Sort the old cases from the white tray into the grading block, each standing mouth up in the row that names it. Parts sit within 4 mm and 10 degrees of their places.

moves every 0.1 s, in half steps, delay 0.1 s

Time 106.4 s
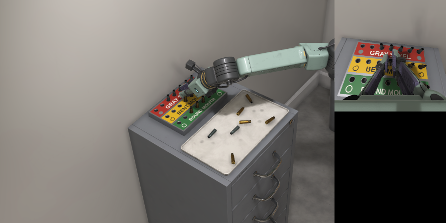C543 R479789576446570547561494579009e602753559

R500512500
R500512500
R500510500
R500510500
hold
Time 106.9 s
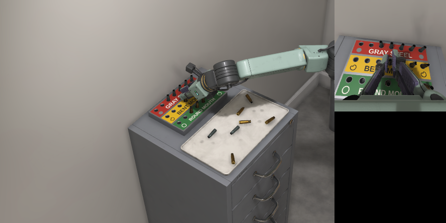C543 R479793576446570547561493579009e602755559

hold
R500500500500500500510
hold
hold
hold
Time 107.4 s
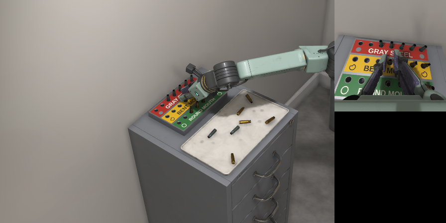C543 R479793576446570547561493579019e602755559

hold
R501486497500498496500
R503466492500494491500
R510458475498480474500
R520468454497460450500
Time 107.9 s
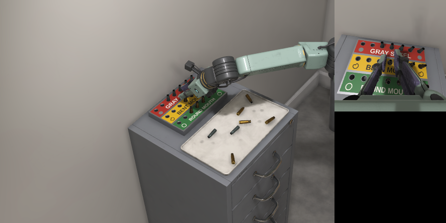C543 R480789575448573545557490581019e601752559

R524478441493446436500
R525488434488436430500
R526496431481432436500e433466491
R526498431477428440500e428486491
R527500433478428451500
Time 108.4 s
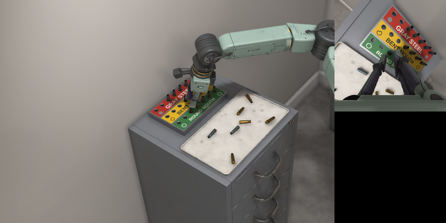C543 R486784558480597516497483599019e589735557

R528500430481426462500
R530504429489426479500
R533510428495426489500
R530516438498436496500
R519520457497456499500
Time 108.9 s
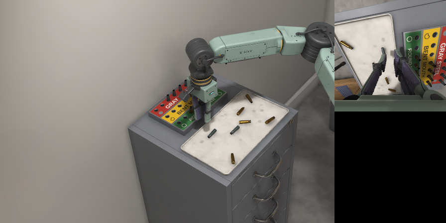C543 R494785540500600501434500575019e582735556

R511518477498474501500
R504510491
hold
hold
R500520500
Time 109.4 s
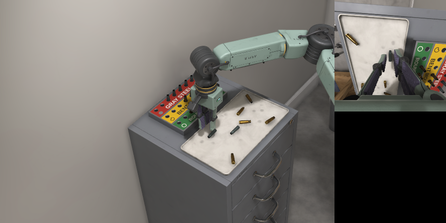C543 R496788535499600500422500563019e584738557

R500540500499502498500
R500548500
R500546500
R500536500
R500524500
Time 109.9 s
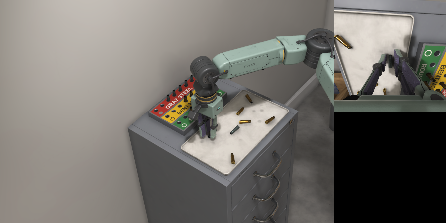C543 R496798535500600499423501564019e583742558

R500514500
R500504500500500500489
hold
R500502500500500500500
hold
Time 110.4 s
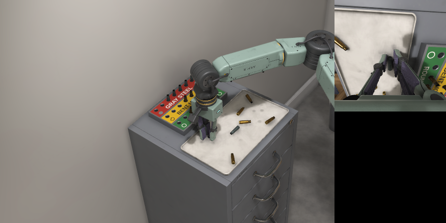C543 R496801535500600500423500564010e583743558

hold
hold
R500498500
R498482501500502500500
R492460502500504500500
R475444504500512500500
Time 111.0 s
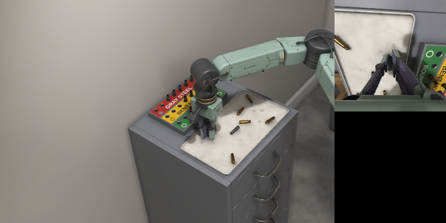C543 R496798535500600500424500564009e583743558

R460442504500520500500
R452462506500522500500
R452486506501524502500
R453498508496524511500
R454500507489524523500
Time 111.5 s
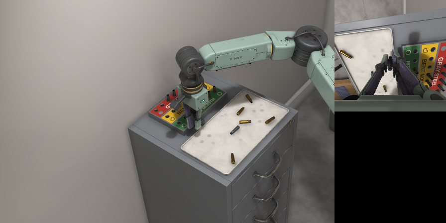C543 R485788537499600499437500578009e574737555

R458504510480524546500
R461506511470524566500e598596527
R463504512463522574500e607628518
R461504511461522575500
R462506510462520568500
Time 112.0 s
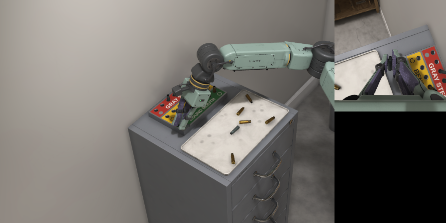C543 R473789539450585481457495590009e589754559

R470508506468514556500
R482514504480508537500
R494518501490502516500
R500514500497500504500
R505510502501500497500
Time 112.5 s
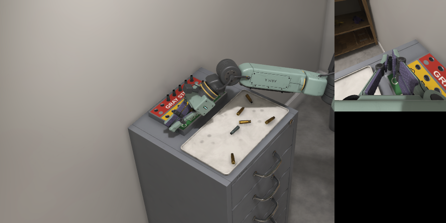C543 R468793541423558472466500594009e602782554

R511500504505500488500
R514492506506500481500
R514490506508500480500
R514492506506500481500
R511492504
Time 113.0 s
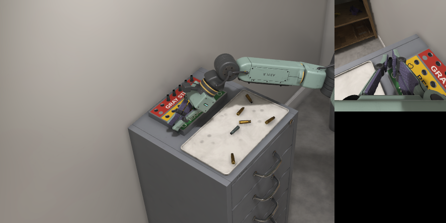C543 R471792542431568475466500594010e601775556

R505488502
R500476500502500499500
R496464502501502497495
R491474513501516493495
R483492529501530488495
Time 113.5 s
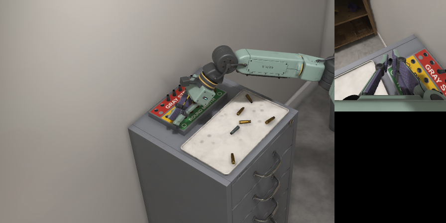C543 R471786543434572477468501595010e599769558

R476500541504546485500
R475500553505558484500
R477498556507562487500
R478500558508564494500e455460500
R477500556509566500500
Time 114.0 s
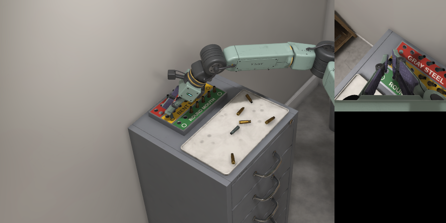C543 R465786555441580510515498599009e591755559

R478502555511564504500
R481498556513564509500
R486502552513560513500
R490508538512546514500
R493512526508532512500
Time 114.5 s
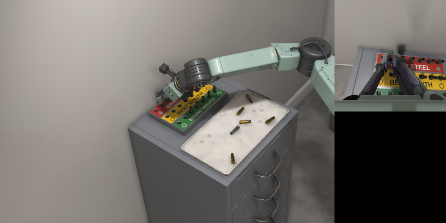C543 R460786569452573549566493575009e579749557

R497512513504516504500
R498508505
hold
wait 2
R498502501
R496502504501500502500
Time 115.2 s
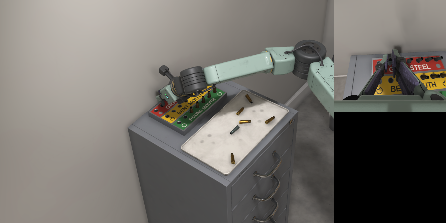C543 R460788572455570556573493568009e576751557

R494504505
R497506504
R498508501
R500510500
R500512500
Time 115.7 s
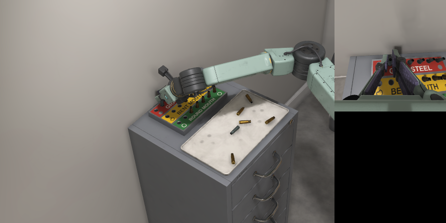C543 R459789573455569556573494568009e575752556

R500512500
R500512500
R500510500
R500506500500500500510
R500504500
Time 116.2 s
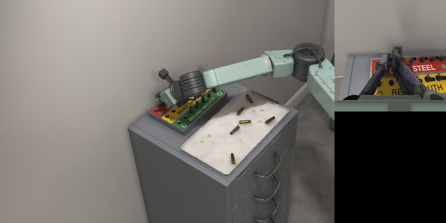C543 R459792573454569556573494568009e575753557

hold
hold
hold
hold
R505482497498496496500
R515466490498492487500
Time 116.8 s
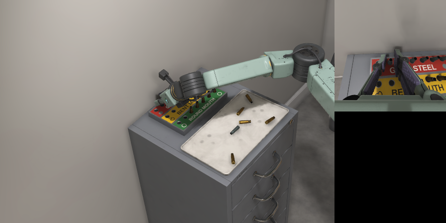C543 R459793573455570556573494568019e575753557

R539468476493476468500
R561484461490460449500
R575492454485448443500
R578496450480444443500
R580498449478440446500
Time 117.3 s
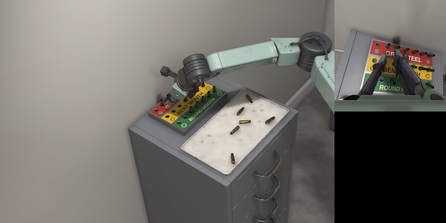C543 R471787565467585540548479585019e580743557

R579498452475438450500
R581500451471434454500e513500503
R580500449470434461500e513510504
R581502448477434471500e528516506
R581500448488434484500e547494504
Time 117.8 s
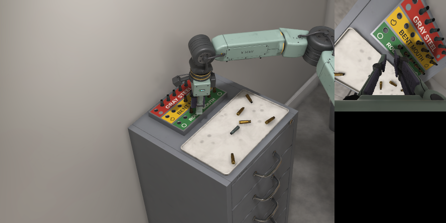C543 R492786552493600507486492599019e585740558

R585500446494432492500e565478501
R580502449497438495500
R563510460498452496500
R542514472499466498500
R521510485499482498500
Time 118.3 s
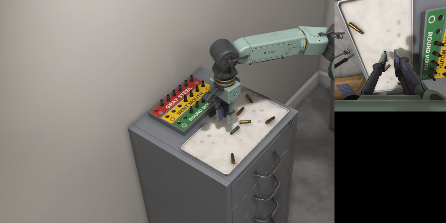C543 R512787539500600500435499576019e599739558

hold
hold
hold
R500518500
R500538500
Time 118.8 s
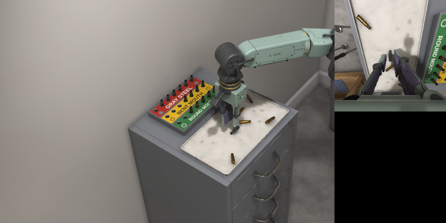C543 R514788537500600500429500571019e601740558

R500548500
R500546500
R500536500
R500526500
R500514500
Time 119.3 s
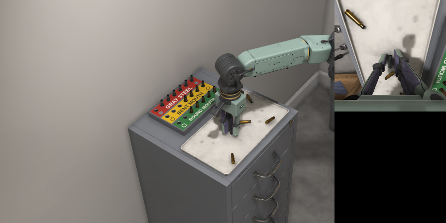C543 R514799537501600500429500571019e602745559

R500504500499500503489
hold
R500502500500500500500
hold
hold
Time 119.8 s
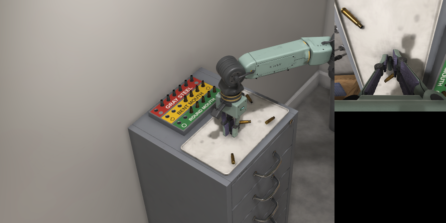C543 R514801537500600500429500571010e602746559

hold
R500498500
R494482501500502500500
R483460502500504500500
R458446501500512500500
R432442503500518500500
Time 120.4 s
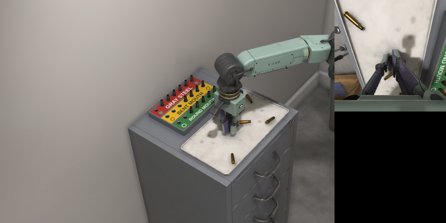C543 R513797537500600500430500572009e601744559

R415460504500520500500
R415484504499522503500
R415498504492522520500
R418502505483522542500
R421506508472522565500
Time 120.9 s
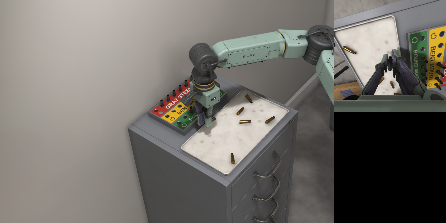C543 R492788538495600497445499583009e583739557

R422506510464522580500
R427508510459520583500
R432506507461516578500
R449506505469512560500
R470506504482508536500e518590473
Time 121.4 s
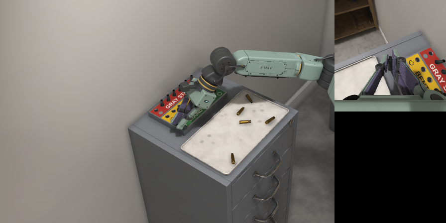C543 R472790540434571475463498593009e599771557

R487512502491504518500
R496518500
R503516501500500500500
R506510504503500496500
R512500505505500488500
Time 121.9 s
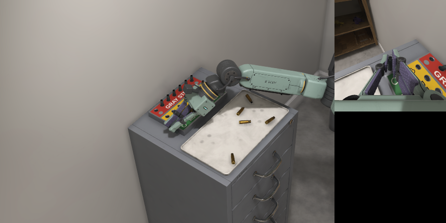C543 R468793541423557472466500594009e601784553

R516492505506500481500
R516488505507500479500
R513490504506500481500
R508492503
R505490502503500496500
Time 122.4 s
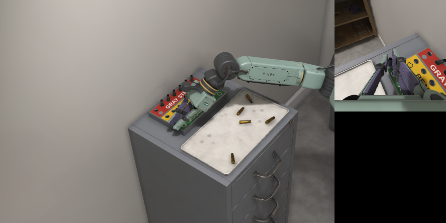C543 R472791542433570476466500594010e599774556

R500476500
R496464502501502497495
R487474511501514493495
R478492522501530488495
R470500533502546486500
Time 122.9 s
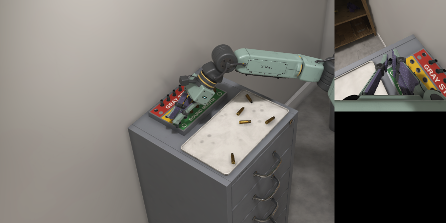C543 R471786543434572479470500595010e598768558

R467500541504558485500
R467500546507562487500
R465498546508564494500
R468500547509566500500
R470500546511566504500
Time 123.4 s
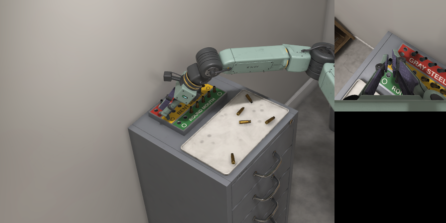C543 R462786554441580514520498598009e586754558

R472500543513564509500e438490488
R473502540513560513500e442498486
R480508532511548513500e452506488
R488512521509532509500e469508491
R494510510505516506500
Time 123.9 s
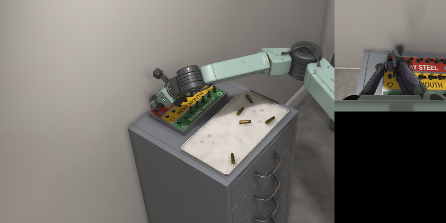C543 R455786565453572551568493573009e571751555

R499510503
hold
hold
hold
R496500502
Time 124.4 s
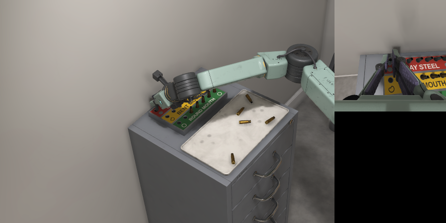C543 R454788566455570556573494568009e569752555

R494500505
R494502505
R496506502
R498510501
R500512500
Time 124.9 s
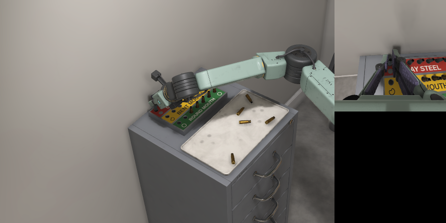C543 R453789567455570555573494568009e569753555

R500512500
R500512500
R500510500
R500510500
R500508500500500500510
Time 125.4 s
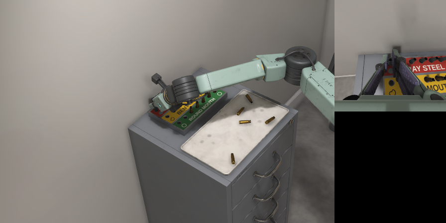C543 R453792567455570556573494568009e569754555

hold
R500502500
hold
hold
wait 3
R500482500
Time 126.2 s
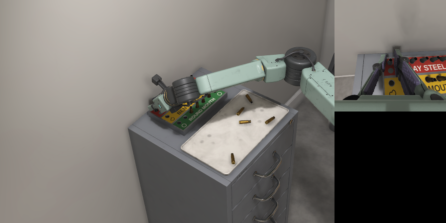C543 R453793567455570556573494568019e569755555

R504466500498502501500
R517470498491506500500
R536484500479514499500
R568494502458530496500
R600496499441546494500
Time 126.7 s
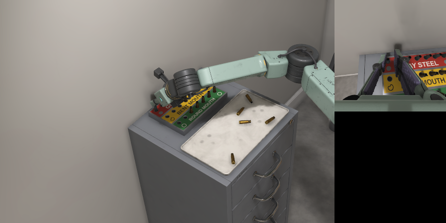C543 R457788567457574552577499564019e571753555

R616496500435556490500
R618498499437560485500e540500509
R620498498440564478500
R620498498445566476500
R620498498458568478500
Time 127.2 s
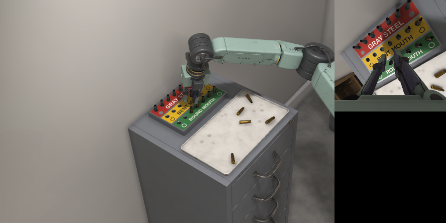C543 R486787567485597519598513515019e582754558

R620500498474566484500e600398504
R623502497486568489500e628378497
R625500496493568495500
R593512494496550500500
R562512498499534498500
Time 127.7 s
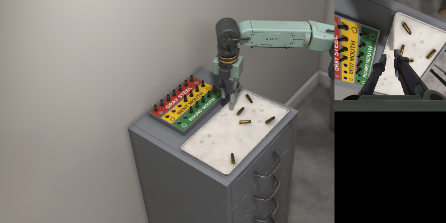C543 R518787565500600500589500454019e607740558

R532508497499518498500
R513504498
hold
hold
R500518500
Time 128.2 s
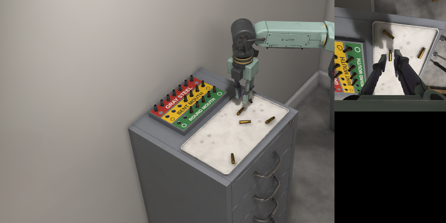C543 R527788565500600500580500440019e616741556

R501538502
R501548502
R500546500
R500536500
R500526500
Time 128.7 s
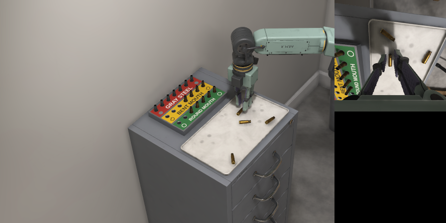C543 R527797565500600500580500441019e616745557

R500514500
R500504500500500500489
hold
hold
R500502500
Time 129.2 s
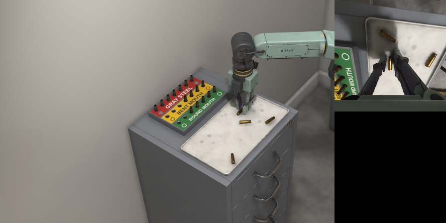C543 R527801565500600500580500441016e616747557

hold
hold
R500498500
R496482497500494500500
R488460495500486500500
R467442487500464500500
